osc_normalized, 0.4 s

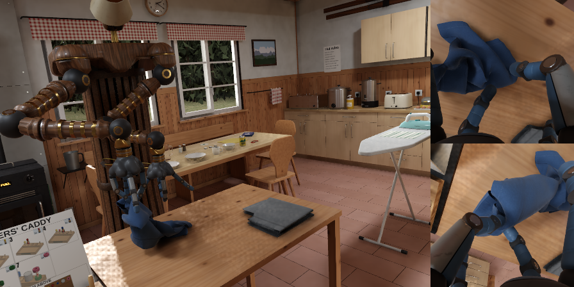R 620 -221 1056, 0 0 -100, 17 98 0, 3, tips 0 -7 177, 115 0 177, -1 16 178, -116 0 177. L 446 -15 960, 0 0 -100, -96 27 0, 38, tips 0 30 176, 141 0 162, 0 -28 175, -142 0 162. Base. Camera 1796 -564 1481, -82 53 -20, 56 82 -10

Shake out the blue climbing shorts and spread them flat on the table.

[0.001, 0.002, 0.000, 0.000, 0.000, 0.000, 1.00, 0.000, 0.000, 0.000, 0.000, 0.000, 0.000, 0.000, 0.000, 0.000, 0.000, 0.000, 0.000, -0.034, -0.166, -0.109, -0.005, -0.001, 0.341, 0.50, 0.000, 0.014, 0.010, 0.002, 0.000, 0.001, 0.000, -0.022, 0.014, -0.008, 0.000, -0.008, 0.000, 0.000, 0.000]
